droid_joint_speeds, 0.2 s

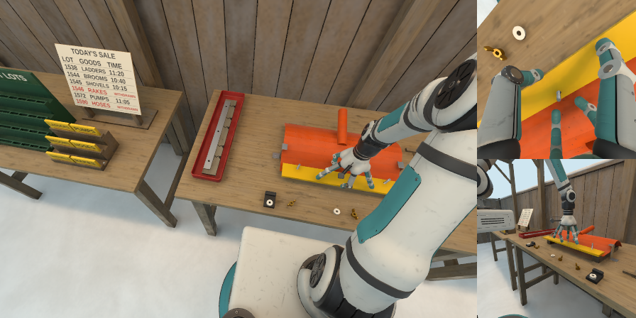R joints 17 27 122 1 30 -18, 479 -122 85, 0 1 -100, 100 0 0, 71, tips 0 -47 147, 93 -30 143, 26 33 146, -25 33 146, -102 -34 138. Torso joints 751. Base. Camera 10 199 833, 52 10 -85, 20 -98 0

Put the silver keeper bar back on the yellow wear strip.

[-0.22, -0.22, 0.00, 0.02, 0.23, -0.04, 0.54, 0.000, 0.004, -0.005, 0.057, -0.016, -0.039, 0.005, 0.005, 0.000, -0.005, 0.005, 0.000, -0.026, -0.005, -0.026, 0.000, 0.000, 0.000, 0.00]
